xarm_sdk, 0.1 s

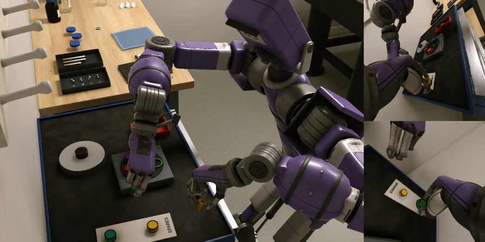R 545 129 115, 33 -4 -94, 19 98 3, 13, tips 15 28 124, 15 67 125, 7 45 63, -10 43 56. L 403 223 107, 31 6 -95, -53 84 -12, 17, tips 16 -30 124, 25 -64 125, 6 -60 125, -10 -43 56. Base. Camera 665 862 888, -25 -75 -61, -95 32 -1
right.set_servo_cartesian([544.7, 129.2, 115.0, 178.3, 19.5, 168.3])
right.set_gripper_position(116)
right.move_thumb(14.9, 27.6, 123.8)
right.move_index(15.3, 66.6, 124.5)
right.move_middle(6.6, 44.8, 63.3)
right.move_ring(-10.0, 42.5, 55.7)
left.set_servo_cartesian([402.9, 222.7, 107.2, -172.9, 16.8, -145.5])
left.set_gripper_position(154)
left.move_thumb(15.8, -29.5, 123.9)
left.move_index(24.5, -63.9, 125.2)
left.move_middle(6.1, -59.8, 125.0)
left.move_ring(-10.1, -42.8, 55.7)
base.move(0.0, 0.0, 0.0)

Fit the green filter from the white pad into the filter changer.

right.set_servo_cartesian([518.6, 85.2, 113.3, 178.6, 19.5, 166.9])
right.set_gripper_position(0)
right.move_thumb(16.1, 43.6, 118.8)
right.move_index(17.5, 51.2, 120.0)
right.move_middle(6.6, 44.9, 63.3)
right.move_ring(-10.0, 42.2, 56.3)
left.set_servo_cartesian([402.8, 222.6, 108.1, -172.9, 16.9, -145.5])
left.set_gripper_position(16)
left.move_thumb(18.4, -42.7, 119.9)
left.move_index(22.4, -52.7, 121.7)
left.move_middle(6.2, -58.9, 124.7)
